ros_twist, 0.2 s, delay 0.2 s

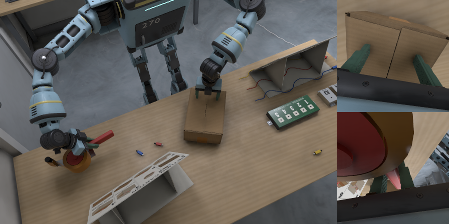R 457 -523 872, -3 57 -82, -99 -10 -4, 22. L 485 47 876, -1 0 -100, 58 81 0, 85. Base. Camera 1081 -407 1958, -48 20 -85, 45 89 -5

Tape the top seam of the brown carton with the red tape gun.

right_twist: {linear: {x: 0.180, y: 0.187, z: 0.233}, angular: {x: 0.20, y: -0.22, z: -0.12}}
right_gripper: {position: 0.000}
left_twist: {linear: {x: 0.000, y: 0.000, z: 0.000}, angular: {x: 0.00, y: 0.00, z: 0.00}}
left_gripper: {position: 0.085}
cmd_vel: {linear: {x: 0.000, y: 0.000}, angular: {z: 0.00}}
